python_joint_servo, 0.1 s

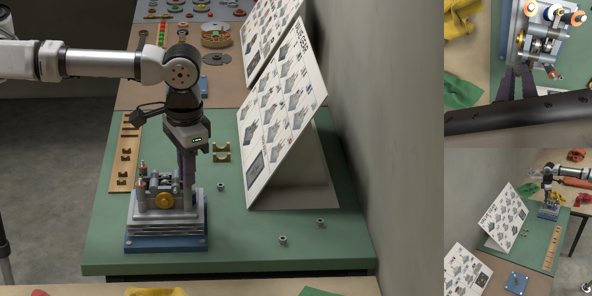R joints 79 113 -98 77 -66 88 153, 695 -376 141, 0 0 -100, -40 92 0, 13. Torso joints 583. Base. Camera 749 -1532 890, 1 86 -51, 100 -2 -1
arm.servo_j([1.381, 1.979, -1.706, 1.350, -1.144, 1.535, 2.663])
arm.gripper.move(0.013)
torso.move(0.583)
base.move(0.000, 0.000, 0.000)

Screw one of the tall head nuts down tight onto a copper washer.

arm.servo_j([1.385, 1.980, -1.706, 1.352, -1.143, 1.534, 2.671])
arm.gripper.move(0.028)
